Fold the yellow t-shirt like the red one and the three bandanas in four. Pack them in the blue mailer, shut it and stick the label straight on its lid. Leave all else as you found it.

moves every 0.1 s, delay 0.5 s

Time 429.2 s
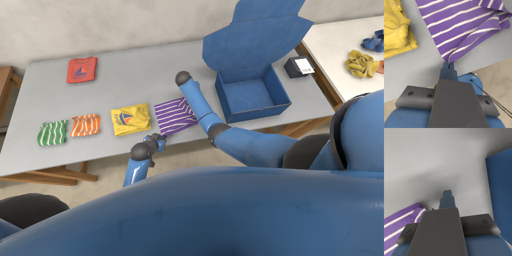C566 R507695390526591531595471505000e529637302 L463694320516583554596500472002e443647209

R499497500499500500538
R499495499497499501500
R497491498495496502500
R495488495494495502500
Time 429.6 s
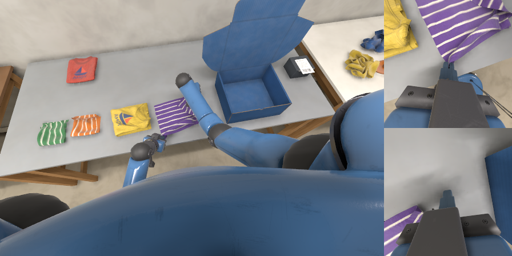C566 R508697390528591532595470503000e529637301 L463694320516583554596500472002e443647209

R491488493492493503500
R487491491491492504500
R484495491491491504500
R483499491491490504500
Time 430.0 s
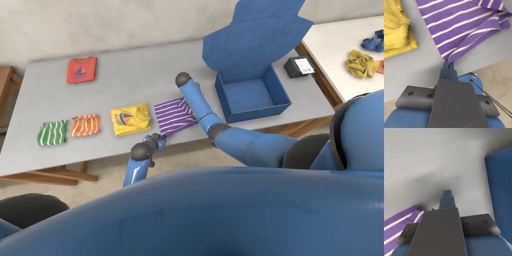C566 R508696390528591531595470504000e529637302 L463694320516583554596500472002e442647209

R481501490492491505500
R480501489493491505500
R480500489492491505500
R481501490492491505500
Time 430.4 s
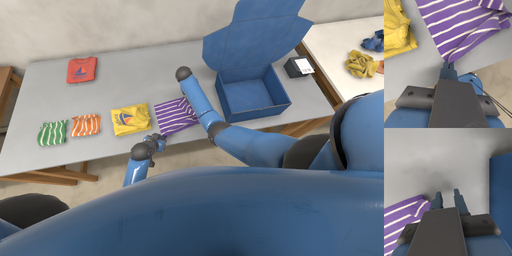C566 R504691388520595522595476517038e529636303 L463694320516583554596500472002e442647209

R483504491493491504500
R486507491494492504500
R490510494496494504500
R494513496498495503500
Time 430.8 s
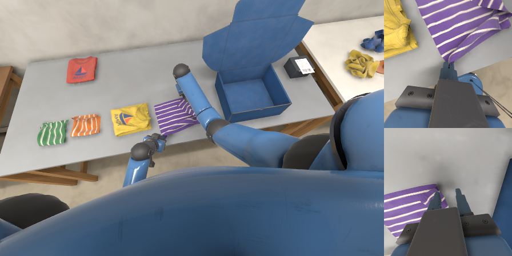C566 R497691384512598514594484532038e527634305 L463694320516583554596500472002e443647209

R497511498499497502500
R499506499499498501500
R500503500
R500501500
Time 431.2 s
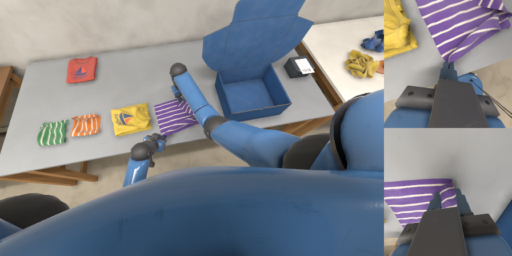C566 R488693379503600503588496547038e525632307 L463694320516583554596500472002e443647209

hold
hold
hold
R500502500
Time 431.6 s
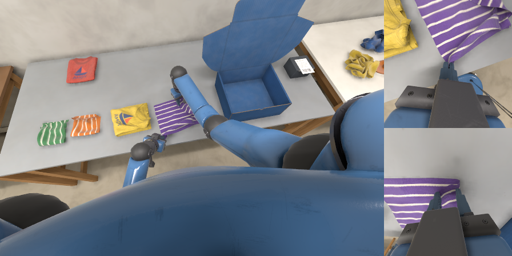C566 R486697378500600500586500552038e525631308 L463694320516583554596500472002e442647209

hold
R500501500
R500501500
R500502500
R500502500
R500503500
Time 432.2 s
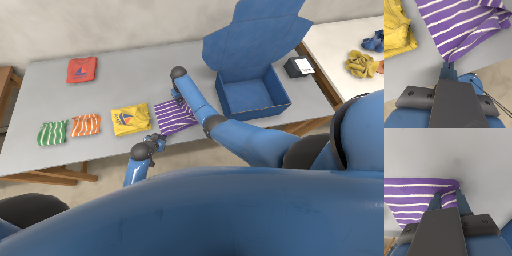C566 R486698378500600500586500552038e525631308 L463694320516583554596500472002e442647209

hold
hold
R500503500500500500497
hold
hold
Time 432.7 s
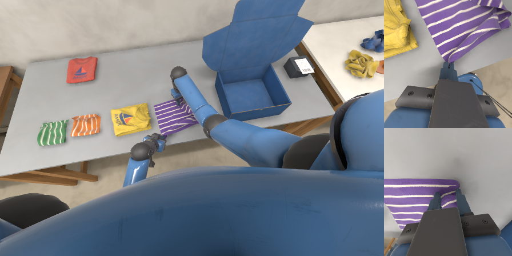C566 R486698378500600500586500552038e525631309 L463694320516583554596500472002e442647210

R501502500500500500497
hold
R500503500500500500497
hold
R500503499500500500497
hold
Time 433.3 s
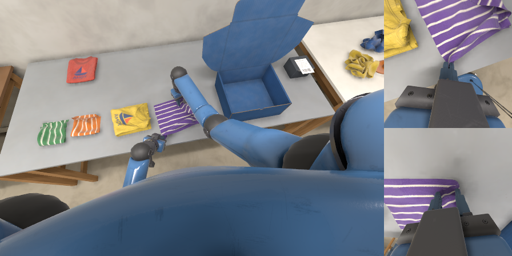C566 R486698378500600500586500552035e525631309 L463694320516583554596500472002e442647210

R501503499499500500497
hold
R501504500500500500497
hold
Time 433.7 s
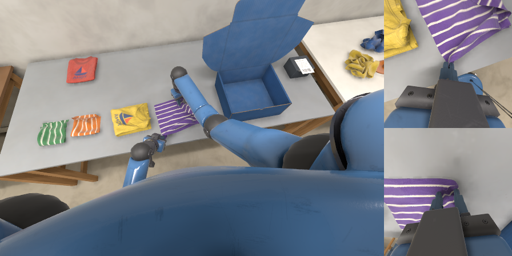C566 R486698378500600500586500552030e525631308 L463694320516583554596500472002e442647210

R500503499500500499497
hold
R500503500500500500497
hold
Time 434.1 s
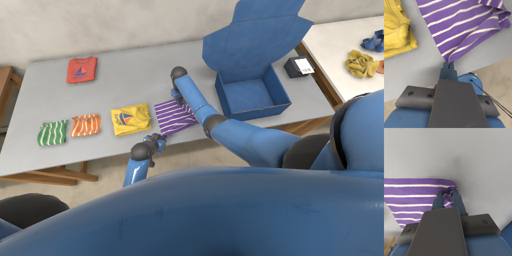C566 R486698378500600500586500552024e525631308 L463694320516583554596500472002e443647210

R501503499500500500497
hold
R501503500499500500497
hold
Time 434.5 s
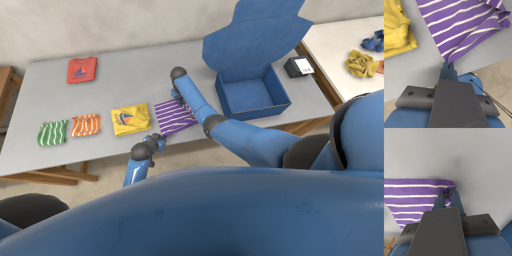C566 R486698378500600501586499552019e524631308 L463694320516583554596500472002e442647210

R500504500500500500497
hold
R501503499500500500497
hold
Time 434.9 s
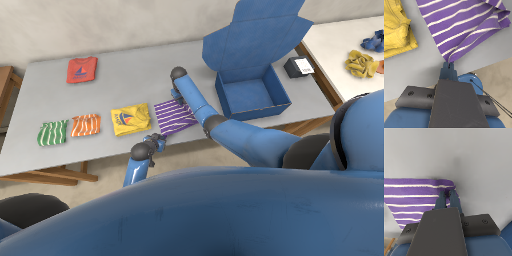C566 R486698378500600501586500552014e525631308 L463694320516583554596500472002e442647210

hold
hold
hold
R500504500500500499496
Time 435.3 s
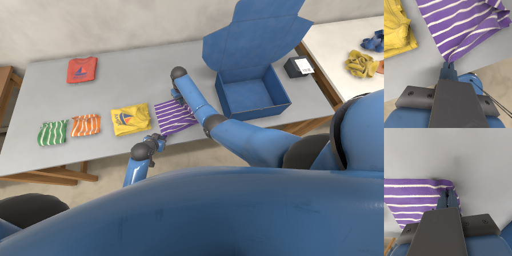C566 R486698378500600500586500552008e525631309 L463694320516583554596500472002e442647210

hold
hold
R501503499499500500508
hold
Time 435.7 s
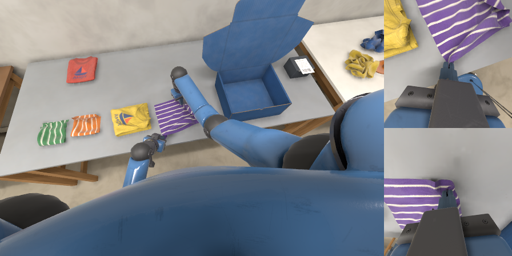C566 R486698378500600500586500552002e525631308 L463694320516583554596500472002e443647210

R501504500500500500500
hold
R501503499
hold
hold
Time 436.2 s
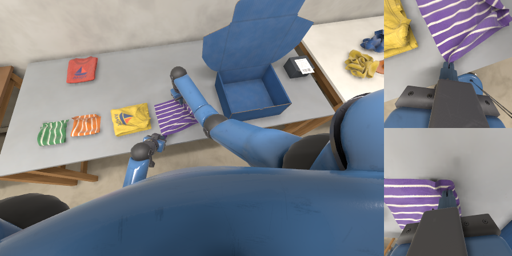C566 R486698378500600500586500552002e524631309 L463694320516583554596500472002e442647210

hold
R501501500500501500505
R501498500501502499500
R503493501503503498500
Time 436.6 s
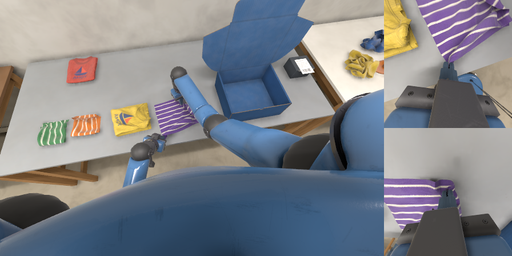C566 R486698378500600501586500552002e525631309 L463694320516583554596500472002e442647210

R505488502505504497500
R508485504506507496500
R511485506508509495500
R514489507508510494500
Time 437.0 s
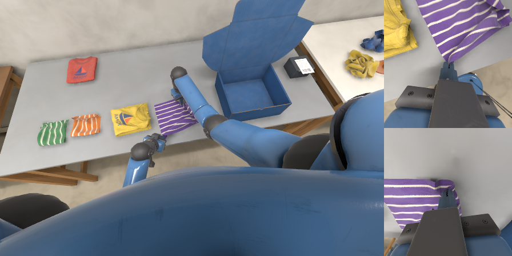C566 R487698378500600501586499551002e525631308 L463694320516583554596500472002e443647209

R516493509508511494500
R518497510508511495500
R519502509508511495500
R519506508508511494500
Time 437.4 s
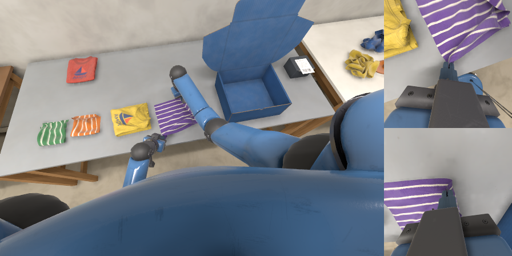C566 R489693380506599508590491543002e525633305 L463694320516583554596500472002e443647209

R517508507508510494500
R513509506507508496500
R509510504506505497500
R506509502504503497500
